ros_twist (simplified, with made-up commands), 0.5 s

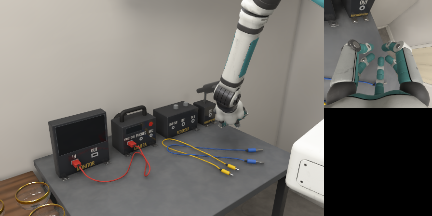R 594 -340 87, 30 -67 -68, -95 -27 -16, 33, tips 0 -31 147, 27 -9 146, 16 23 147, 0 14 146, -13 -9 145. Base. Camera 34 603 573, 66 -65 -38, -70 -71 1

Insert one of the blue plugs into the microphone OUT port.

twist: {linear: {x: -0.057, y: 0.046, z: 0.003}, angular: {x: 0.02, y: -0.06, z: -0.84}}
gripper: {position: 0.033}
thumb: {thumb_x: 0.000, thumb_y: 0.000, thumb_z: 0.000}
index: {index_x: 0.000, index_y: 0.000, index_z: 0.000}
middle: {middle_x: 0.000, middle_y: 0.000, middle_z: 0.000}
ring: {ring_x: 0.000, ring_y: 0.000, ring_z: 0.000}
little: {little_x: 0.000, little_y: 0.000, little_z: 0.000}
cmd_vel: {linear: {x: 0.000, y: 0.000}, angular: {z: 0.000}}
